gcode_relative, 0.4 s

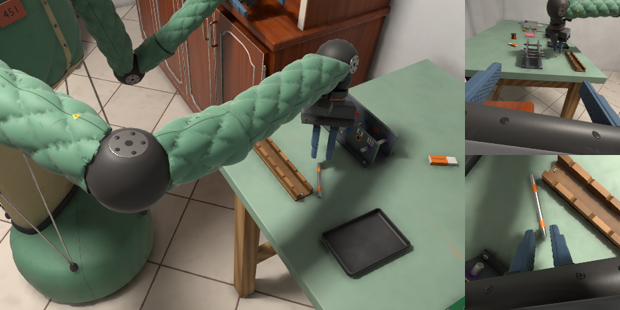R 835 59 845, 10 -39 -92, -97 -25 0, 22. L 552 456 952, 72 -69 -7, -69 -71 -12, 110. Camera 878 -601 1526, -25 63 -74, 93 37 0

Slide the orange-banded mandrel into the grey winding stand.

T1 G91 G1 X0.6 Y-3.0 Z-22.5
T2 G91 G1 X0.0 Y-0.1 Z0.0
